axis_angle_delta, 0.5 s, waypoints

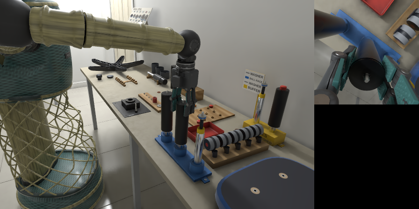R 804 -418 220, -1 0 -100, 78 -63 -1, 47. Base. Camera 755 -1142 561, -6 91 -42, 100 6 0

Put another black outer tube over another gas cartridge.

position: -0.1 0.0 0.0; gripper: 7.4
base: 0.0 0.0 0.0
